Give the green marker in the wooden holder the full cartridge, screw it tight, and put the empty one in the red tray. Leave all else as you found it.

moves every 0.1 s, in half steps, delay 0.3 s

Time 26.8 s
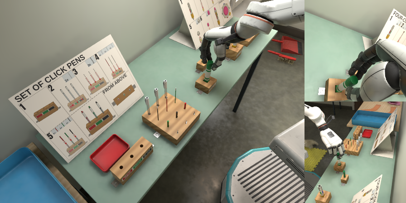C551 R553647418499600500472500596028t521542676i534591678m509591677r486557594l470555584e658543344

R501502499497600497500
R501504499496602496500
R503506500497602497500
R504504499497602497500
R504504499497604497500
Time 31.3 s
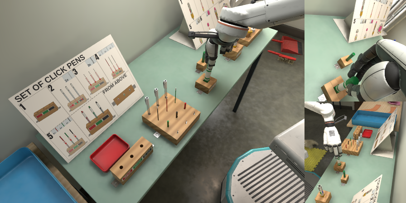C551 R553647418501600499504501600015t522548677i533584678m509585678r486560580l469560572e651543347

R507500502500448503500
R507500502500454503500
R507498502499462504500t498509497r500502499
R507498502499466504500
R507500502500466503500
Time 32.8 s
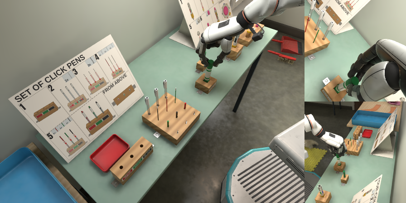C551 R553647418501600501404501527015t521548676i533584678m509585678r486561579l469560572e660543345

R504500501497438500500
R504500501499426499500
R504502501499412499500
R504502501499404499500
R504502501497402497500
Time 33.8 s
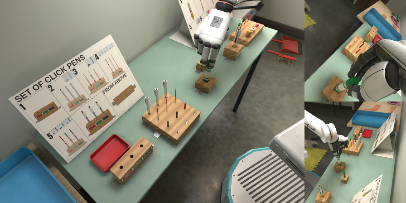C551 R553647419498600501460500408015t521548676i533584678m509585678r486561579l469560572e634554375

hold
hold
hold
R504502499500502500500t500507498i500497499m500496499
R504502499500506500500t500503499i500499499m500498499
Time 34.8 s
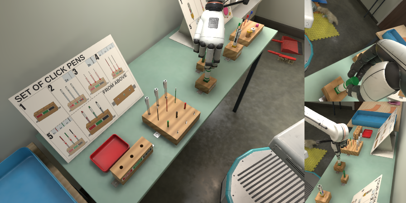C551 R553647418500600500478500402017t521547676i533584678m509586678r486561579l469560572e631557377

R506498497500578503500m500504500r500498506l501498505
R507498499501592504500t501497500r500498505l500498504
R504496499503598503500t501499500i500501500r500498509l501498507
R506496497503594503500r500499506l500499505
R506496497503584503500r500500505l500500504
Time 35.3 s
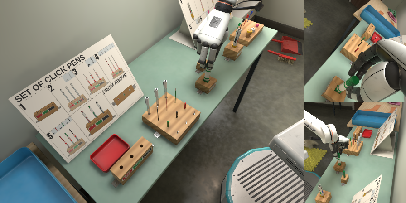C551 R553647418502600499430500429027t520543676i533590678m509591678r486560583l469558575e643549367

R504498499504574504500r500500503l501500502
R506498500504560504500r500500503l501500502
R506498500503548503500r500499502l501500502
R506500500501546501500r500499502l500499502
R504500499503546500500
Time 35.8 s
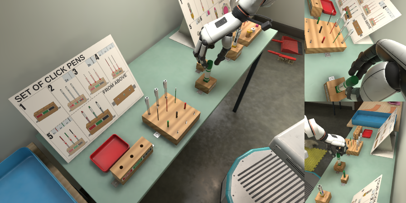C551 R553647418501600499400501501028t521542676i533591678m509591678r486558591l469557582e657543350

R506498497503542500500
R506498497503536500500l501500501
R504500499503534500500
R504500499501534501500
R504498499501534501500
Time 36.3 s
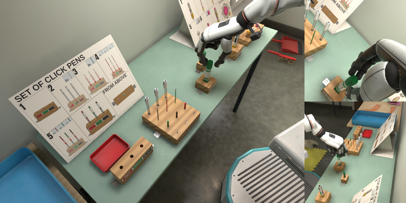C551 R553647418500600499408501539028t521542676i533591678m509591678r486557594l469556584e662542344

R504500499501534499500
R503500500501536499500
R504500501501538499500
R506498500501538499500
R504498499501538499500
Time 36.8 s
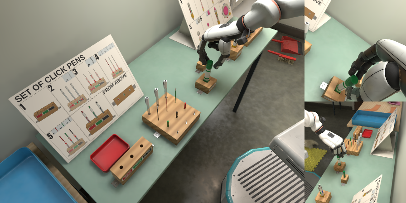C551 R553647417500600499428500570028t521542676i533591678m509591678r486557594l470556585e664542341

R503500500501538499500
R503500500500554497500
R503500500500574497500
R501500499500586497500
R501502499500592497500
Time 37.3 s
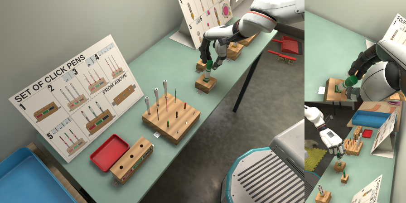C551 R553647418499600499460500592028t521542676i533591678m509591678r486557594l470556585e661543343

R501502499500596497500
R501504499499600496500
R503504497497602497500
R504504499497602497500
R504504499497602497500
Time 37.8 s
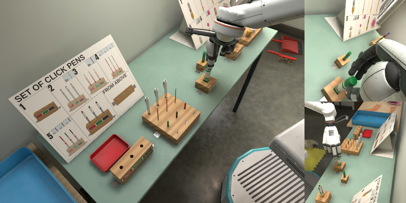C551 R553646418498600501543500590028t521542676i533591678m509591678r486557594l470556585e638547351

R504506499496602499500
R507506499496602499500
R507506499496602499500
R507506499494604500500
R509506497496604501500
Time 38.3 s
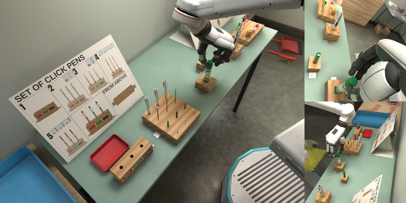C551 R552647418499600502599500515028t521542676i533591678m509591678r486557594l470556585e617559365

R509504497496598501500
R509502497497582503500
R507502496497566503500
R506500494497548503500
R506500494499530504500
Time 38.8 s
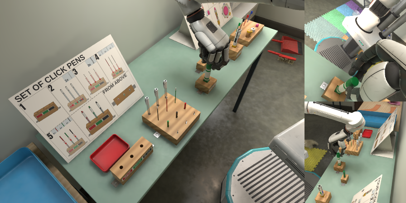C551 R552647419501600501569500427028t521542676i533591678m509591678r486557594l470556585e615566378

R506498494500514503500
hold
R506502497
hold
Rt500504500i500497500m500496500
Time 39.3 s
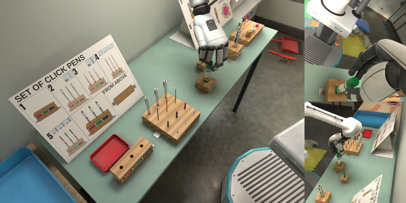C551 R553647418501600500542500409028t521542676i533591678m509591678r486557594l470556585e618565380

Rt500505500i500496500m500495500
R507502499499498501500m500495500
R506502497t500504500i500496500m500495500
R506502497500496500500t500499500i500496500m500499500
R506502497500494500500i500496500
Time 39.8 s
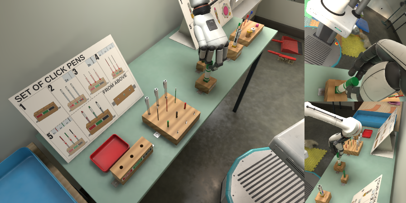C551 R553647418501600500542500409022t521545676i533588678m509588678r486557594l470556585e619565380

R504502496500492500500i500496500
R507502496500488500500i500496500
R507502496500478500500i500496500
R506502494500466500500t500504499i500500499m500498499
R506504494501450499500t501508498i499499499m500496498r500500497l500500497
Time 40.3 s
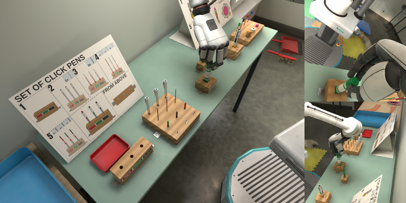C551 R553647418500600499546499411018t521545677i534583678m509586678r486557594l470556585e618565380

R507504493503434500500t501511497i499498499m500495498r500500496l501500496
R507504493503418500500r500500496
R507502493501406499500i499496499r500500496l501501496
R506500494501400499500t499508498r500500496
R506500497501398499500r500500496l501501497
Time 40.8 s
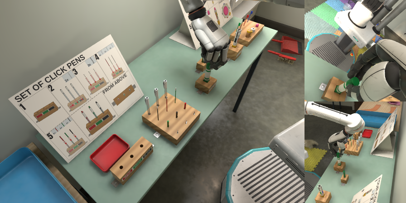C551 R552647418499600499581500442015t522547676i533581678m509585678r486557590l470556582e614565374

R507500499504396499500r500501496l500501497
R506500497503396500500
R506498497503398500500i500497499r499501496l500501497
R504498499503396500500
R504500499503398500500r499501497l500501497
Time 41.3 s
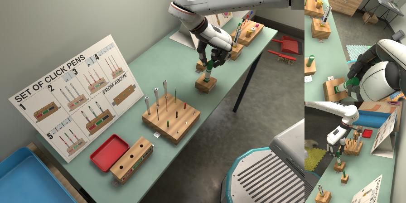C551 R552647418500600499597501524015t522547676i533581678m509585678r486557585l470557577e620557363

R506498497503400503500
R506498497503402503500r500502498
R507498499503402503500
R507498499501408504500
R507498499501424504500r499502499
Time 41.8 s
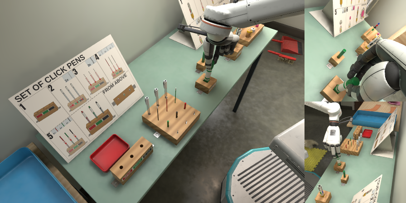C551 R552647418501600499526501597014t522547676i534580678m509585678r486559580l469559573e648544348

R507498499501438504500
R506500500500446503500
R506500500500450503500
R506498500499458504500
R507498502499464504500
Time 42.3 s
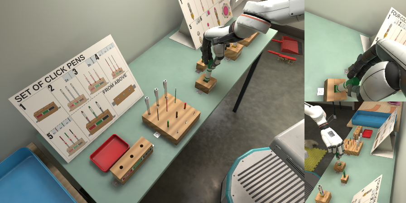C551 R553647418501600500458501591014t522547676i534580678m509585678r485561579l469559572e661542343

R507498502500466503500
R507498502500466503500
R506498503499466501500
R506498503499466501500
R506500503499464501500
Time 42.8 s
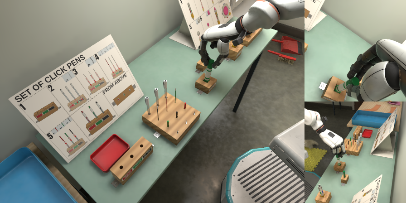C551 R553647418501600500426501567014t522547676i534580678m509585678r485561579l469559572e664542341

R506500503499464501500
R506500503497464503500
R507500502497464503500
R506500503499462501500
R504498501499456501500
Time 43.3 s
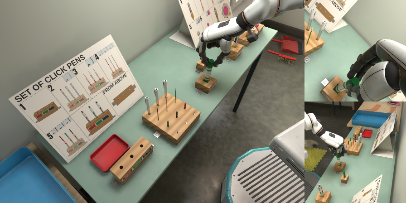C551 R553647418501600501408501539014t522547676i534580678m509585678r485561579l469559572e662542343

R504500501499448501500
R504500501499442501500
R504500501499432501500
R504500501499420499500
R504502501499410499500
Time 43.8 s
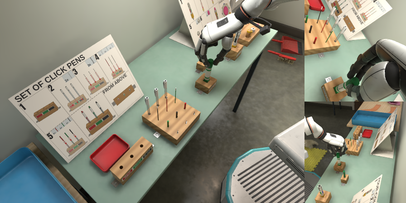C551 R553647418500600501400500499014t522547676i534580678m509585678r485561579l469559572e656543350

R504502501497402497500
R504502501496402499500
R503502500497416497500
R503502497497432497500
R501496496499450496500t499507498l500501500
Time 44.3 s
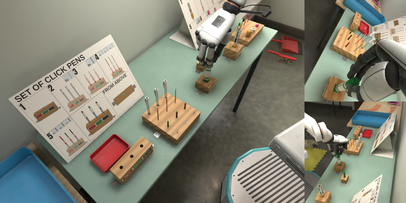C551 R553646418499600502431501428014t521547676i534580678m509585678r485561579l469559572e642549368

R503492497499468496500
R504488499
R504488499497496497500
R503492500499500499500
hold
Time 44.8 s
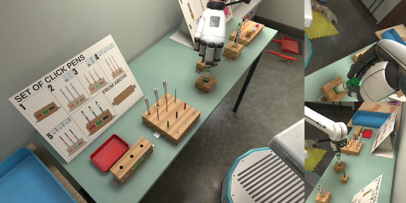C551 R553645418499600501483500401015t521547676i534580678m509585678r485561579l468560572e630557377

hold
hold
R506486497
R503472497
R494466500500506500500
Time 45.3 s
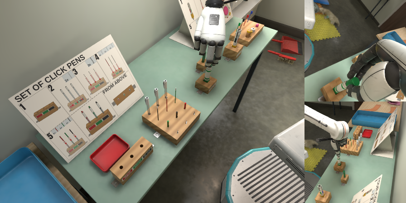C551 R553644419500600500483500401015t521547676i534580678m509585678r485561579l468560572e630557378

R484470504500514500500
R469484511500526500500
R453496518500536500500
R442506523499544501500
R439514523500548503500
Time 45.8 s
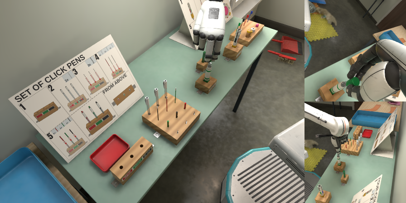C551 R551638419500600500478500402015t521547676i534580678m509585678r485561579l468560572e630557377

R447528518503546503500
R457546514504542504500
R476570507503534506500
R493592501503526506500
R503600500503520506500
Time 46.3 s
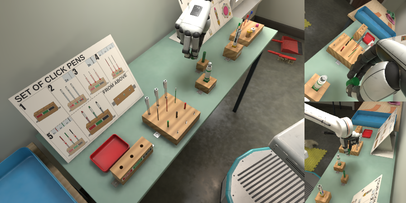C551 R534641425503600499439501421015t521547676i534580678m509585678r485561579l468560572e626560380

R506600500503516506500
R506588500503510503500
R504570499503506503500
R504546499
R506530497
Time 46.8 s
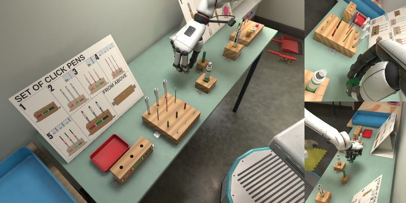C551 R531666426501600499424500435015t521547676i534580678m509585678r485561579l468560572e625562382

R507520499
R504514499
R503508500
hold
hold
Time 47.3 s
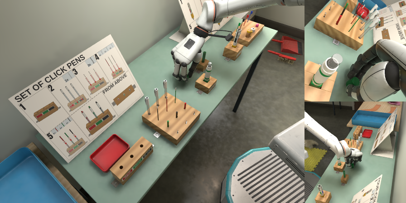C551 R531676426500600500423500436015t521547676i534580678m509585678r485561579l468560572e624563383

Rt501506499
Rt500502500i500499500m500499500
Rt500499500i500501500m500501500
Ri500502500m500502500
Rt500498500i500502500m500502500
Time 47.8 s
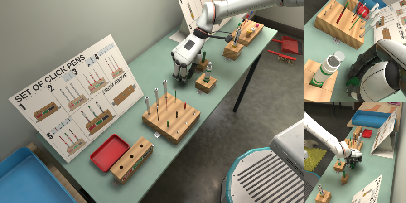C551 R531677426500600500423500436015t521547676i534580678m509585678r485561579l468560572e624564383

Rt500498500i500503500m500502500
Rt500497500i500503500m500503500
Ri500507500r500499502l500499502
Rr500497509l501497506
Rr500498506l502495506
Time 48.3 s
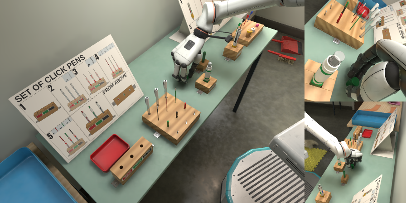C551 R531677426500600500423500436020t521545676i534583678m509588678r485561579l468560572e624564383

R504498499r501496506l501499505
R504490499i500501500r501497505l500500504
R504480499l500501504
R504470499r500500503
R504460499r500501502l501500502
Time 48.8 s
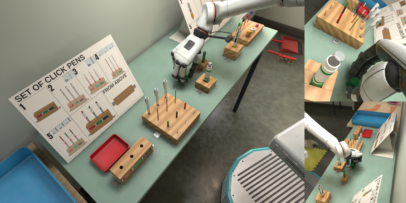C551 R531676426500600500423500436027t521542676i534590678m509590678r486557588l469556579e624563383

R504438499
R503418500r500501502l501499501
R504406499l500499501
R504402499l500499501
R510404496
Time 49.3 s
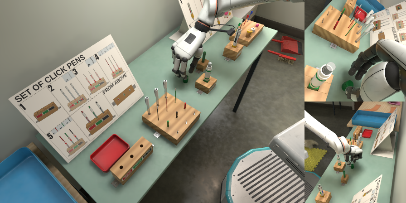C551 R531664426499600500423500436027t521542676i534591678m509590678r486556592l470556583e627559380

R518416493
R538438488499502499500
R561462480499504499500
R578484474499506499500
R582502473499506499500
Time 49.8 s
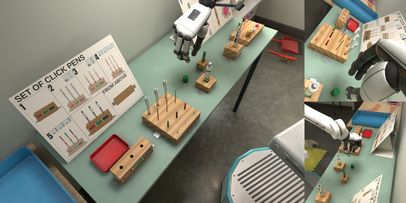C551 R532641425499600501423500437027t521542676i534591678m509590678r486557594l470555584e632555375

R567520477499506499500
R547534485
R526540495
R511536500
R506530500
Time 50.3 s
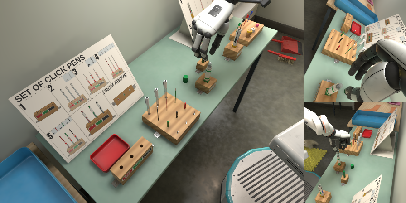C551 R551639419499600501419500441027t521542676i534591678m509590678r486557594l470555584e646547364

R506522497
hold
hold
hold
hold
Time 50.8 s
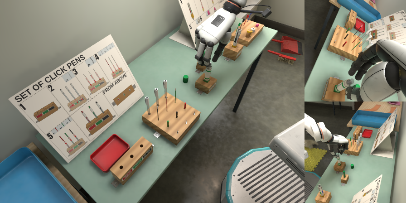C551 R553647418500600500419500441027t521542676i534591678m509590678r486557594l470555584e645548365

Rt501502500i500498500m500497500
R504502501t501504500i500496500m500495500
Rm500495500
Rt500503500i500496500m500495500
Rt500503500i500496500m500495500
